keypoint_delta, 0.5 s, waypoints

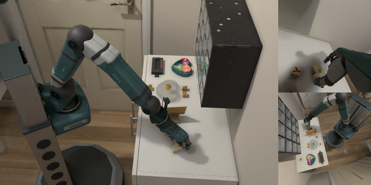R 148 1011 727, 13 98 15, 76 0 -65, 40, tips 15 9 125, 15 85 126, 6 43 74. Base. Camera 1855, -2 70 71, 100 2 0

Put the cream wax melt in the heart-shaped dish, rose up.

R500502499503500496496500502t500500500i500500500m500500500 B500500500
